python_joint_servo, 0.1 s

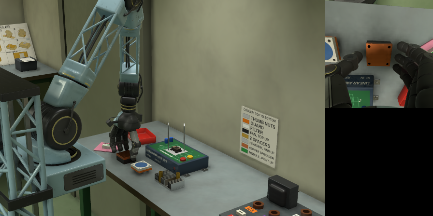R joints -5 34 27 128 -26 26 -36, 491 241 44, -6 4 -100, 5 100 3, 75, tips 0 -50 176, 30 48 178, 0 48 178, -30 48 178. Torso joints 546. Camera -611 -1433 896, 58 75 -32, 79 -61 0
arm.servo_j([-0.079, 0.588, 0.466, 2.227, -0.456, 0.454, -0.623])
arm.gripper.move(0.075)
arm.move_thumb(0.000, -0.050, 0.176)
arm.move_index(0.030, 0.048, 0.178)
arm.move_middle(0.000, 0.048, 0.178)
arm.move_ring(-0.030, 0.048, 0.178)
torso.move(0.546)

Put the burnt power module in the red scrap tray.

arm.servo_j([-0.097, 0.545, 0.460, 2.237, -0.459, 0.466, -0.604])
arm.gripper.move(0.076)
arm.move_thumb(0.000, -0.051, 0.176)
arm.move_index(0.030, 0.049, 0.178)
